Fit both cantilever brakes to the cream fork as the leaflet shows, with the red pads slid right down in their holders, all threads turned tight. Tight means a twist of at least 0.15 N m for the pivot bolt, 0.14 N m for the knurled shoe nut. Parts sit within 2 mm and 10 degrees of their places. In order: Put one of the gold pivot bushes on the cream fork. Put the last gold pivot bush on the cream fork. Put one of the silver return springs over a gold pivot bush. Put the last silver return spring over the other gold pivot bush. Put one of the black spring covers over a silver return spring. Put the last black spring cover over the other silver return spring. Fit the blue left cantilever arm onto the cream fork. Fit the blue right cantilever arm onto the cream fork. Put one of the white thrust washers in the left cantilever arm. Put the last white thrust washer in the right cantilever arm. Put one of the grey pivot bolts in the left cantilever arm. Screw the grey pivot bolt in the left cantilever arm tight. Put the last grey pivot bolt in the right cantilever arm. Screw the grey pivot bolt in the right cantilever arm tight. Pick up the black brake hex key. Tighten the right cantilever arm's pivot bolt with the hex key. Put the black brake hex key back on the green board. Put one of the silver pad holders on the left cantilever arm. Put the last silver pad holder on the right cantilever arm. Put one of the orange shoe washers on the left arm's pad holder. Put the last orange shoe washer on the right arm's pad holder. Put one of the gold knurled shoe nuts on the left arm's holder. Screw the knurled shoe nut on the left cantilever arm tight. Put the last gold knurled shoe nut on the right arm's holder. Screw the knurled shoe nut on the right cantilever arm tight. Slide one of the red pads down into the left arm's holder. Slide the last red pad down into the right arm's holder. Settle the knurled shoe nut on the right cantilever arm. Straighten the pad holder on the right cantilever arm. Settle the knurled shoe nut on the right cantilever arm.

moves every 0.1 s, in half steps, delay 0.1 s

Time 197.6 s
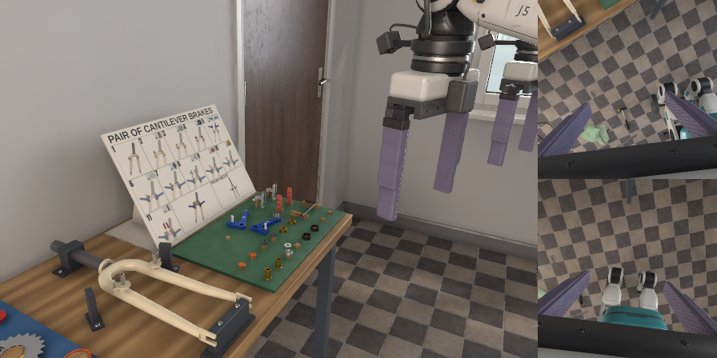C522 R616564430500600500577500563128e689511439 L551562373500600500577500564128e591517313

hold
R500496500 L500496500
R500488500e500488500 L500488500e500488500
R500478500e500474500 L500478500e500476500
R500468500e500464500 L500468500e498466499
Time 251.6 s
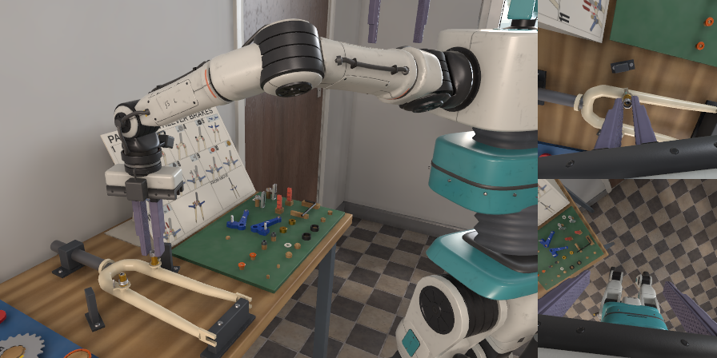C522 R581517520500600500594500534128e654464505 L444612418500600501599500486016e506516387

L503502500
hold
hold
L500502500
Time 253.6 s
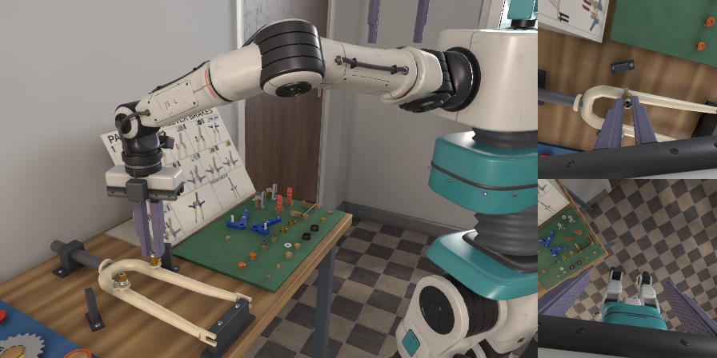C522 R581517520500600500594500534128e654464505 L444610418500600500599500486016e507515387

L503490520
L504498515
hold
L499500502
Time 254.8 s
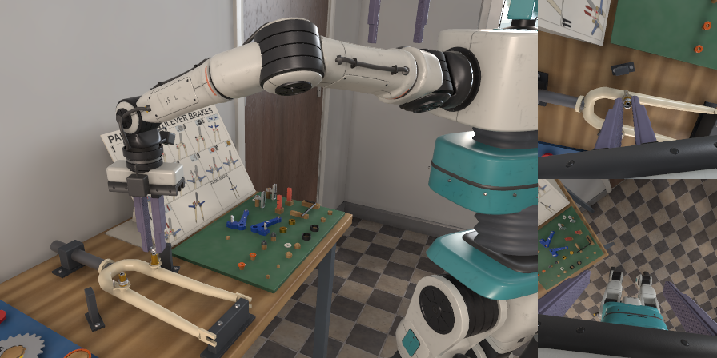C522 R581517520500600500594500534128e654464505 L444610419500600500599500486016e506516387

L499506494
L500506500
hold
L500506500
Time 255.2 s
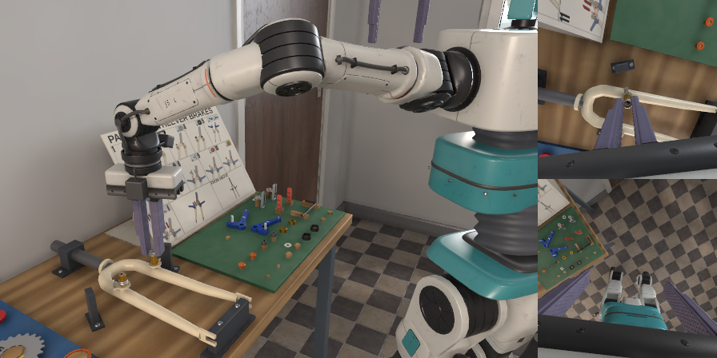C522 R581517520500600500594500534128e654464505 L444611418500600500599500486016e506516387

L500508500
L500506500
L500506500
L500508500
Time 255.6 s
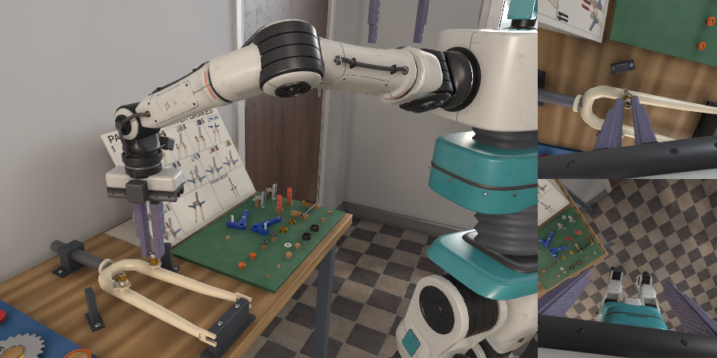C522 R581517520500600500594500534128e654464505 L444613418500600500599500486016e506516387

L500510500
L500510500
L500510500
L500510500
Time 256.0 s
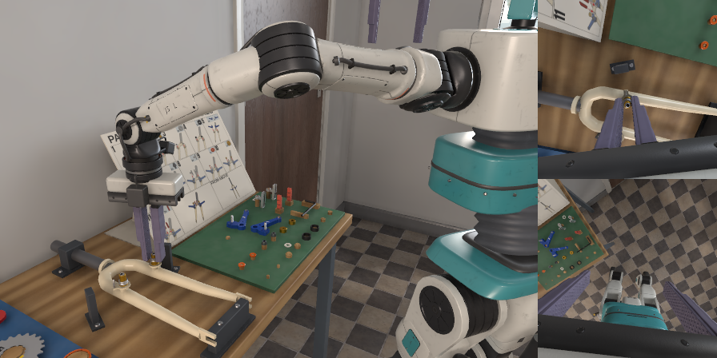C522 R581517520500600500594500534128e654464505 L444615418500600500599500486016e505517388

L500510500
L500508500
L500500500
hold
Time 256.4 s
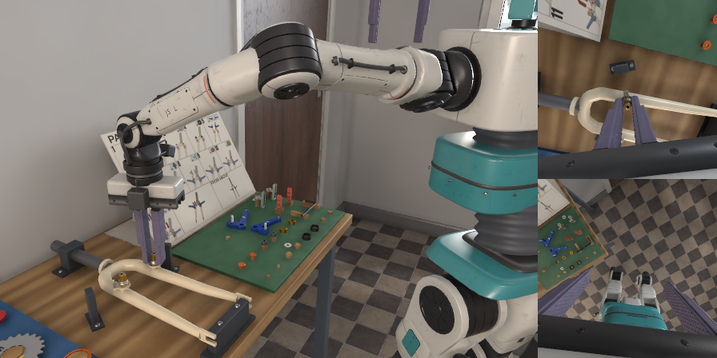C522 R582517520500600500594500534128e654464505 L444616419500600500599500486016e505517388

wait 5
L500502500
L500504500
hold
L500506500
hold
hold
L500490500
L500476500
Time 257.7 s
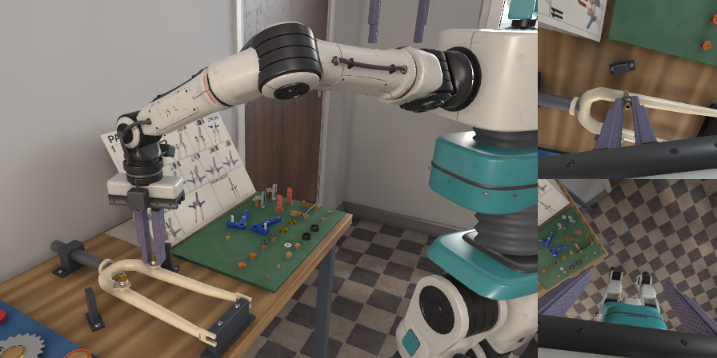C522 R582517520500600500594500534128e654464505 L444616418500600500599500486016e505517388

L498466499
L500466503
L502478511
L504492518
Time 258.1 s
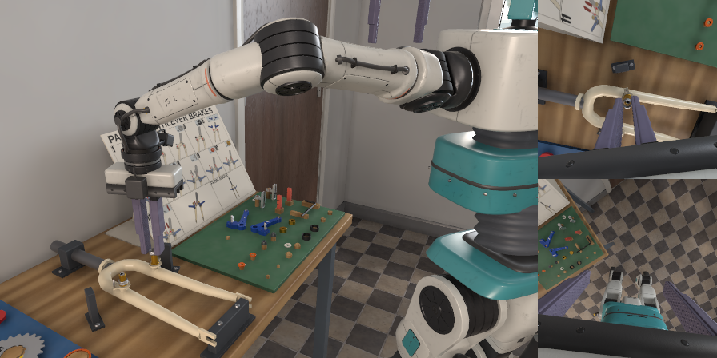C522 R581517520500600500594500534128e654464505 L444609419500600500599500486016e507515387

L502498514
hold
hold
hold
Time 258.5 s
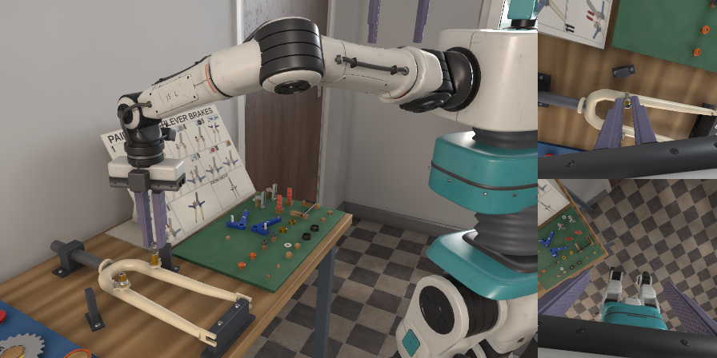C522 R581517520500600500594500534128e654464505 L445609421500600500599500486016e506515387

L501502498
L501504496
L499506492
L499506492
L499506492
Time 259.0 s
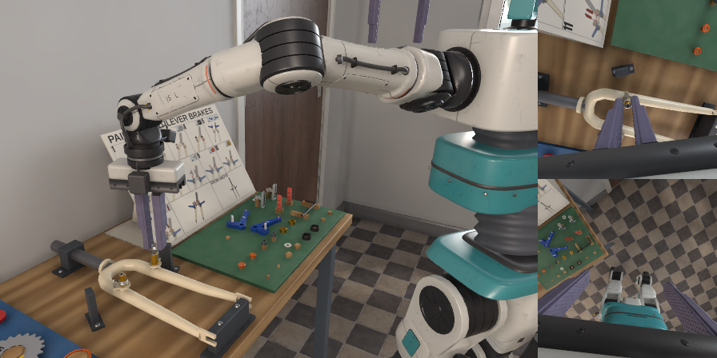C522 R581517520500600500594500534128e654464505 L445610420500600500599500486016e506515387

L500506490
L500506493
L500506497
L500506500
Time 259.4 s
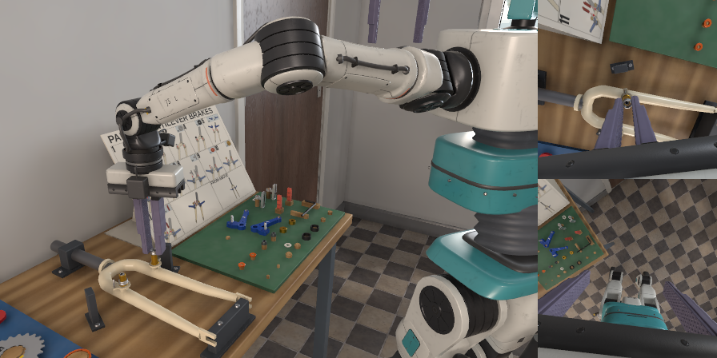C522 R581517520500600500594500534128e654464505 L445611418500600500599500486016e507515387

L500506500
L500506500
L500508500
L500512500
L500502500
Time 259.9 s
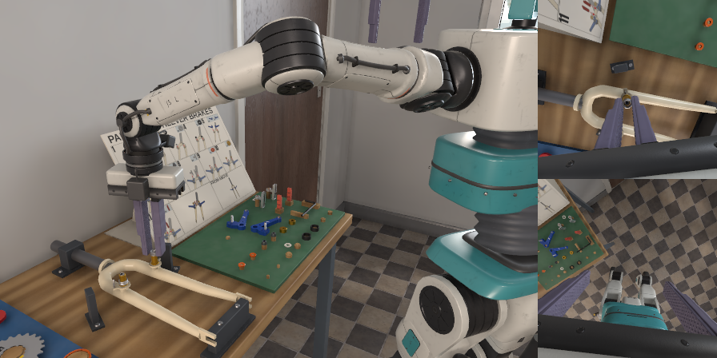C522 R582517520500600500594500534128e654464505 L444611418500600501599500486016e506515387

hold
hold
hold
hold
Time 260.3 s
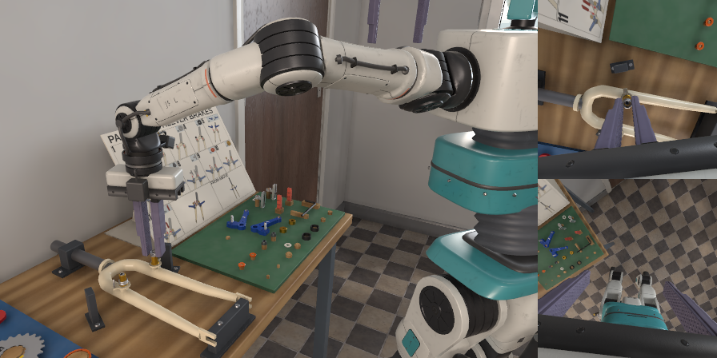C522 R581517520500600500594500534128e654464505 L444612418500600500599500486016e506516387

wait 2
L502500501
hold
L499500502
L497500500
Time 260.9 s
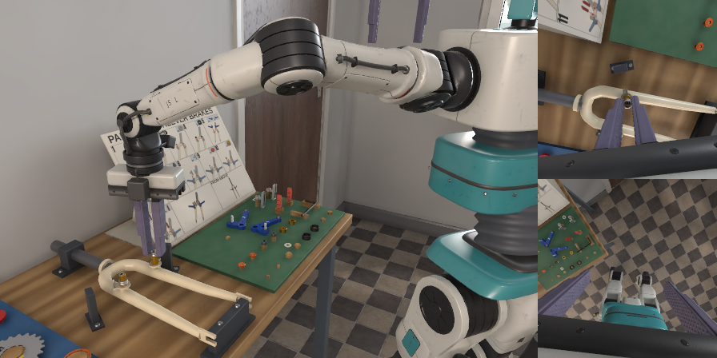C522 R581517520500600500594500534128e654464505 L444612419500600500599500486016e506515387

hold
L498500499
L501502498
hold
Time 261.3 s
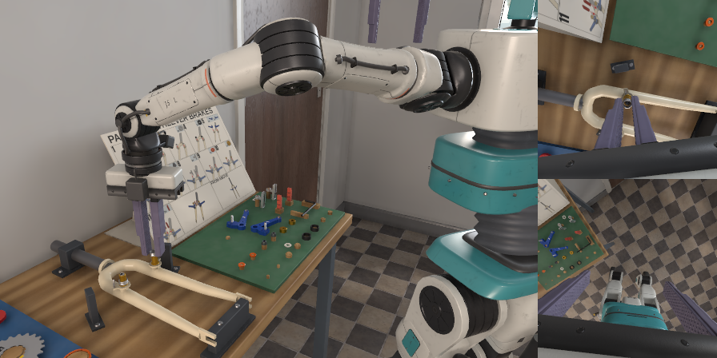C522 R581517520500600500594500534128e654464505 L444612418500600500599500486016e506516387

L501500498
L503500500
hold
hold
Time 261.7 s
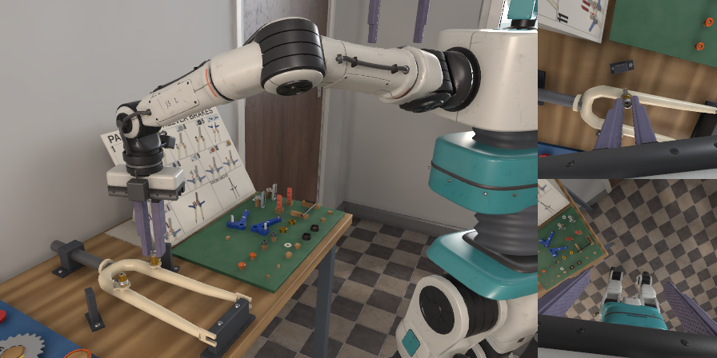C522 R581517520500600500594500534128e654464505 L445612418500600501599500486016e507515387

L500500500
L500504500
L500508500
L500512500
L500512500
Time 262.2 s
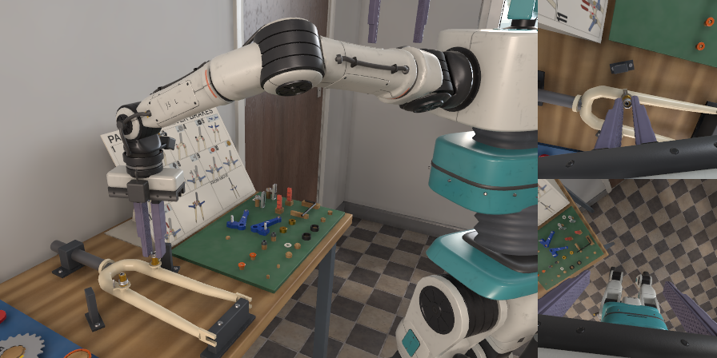C522 R581517520500600500594500534128e654464505 L444613418500600500599500486016e506516387

L500510500
L500510500
L500512500
L500512500
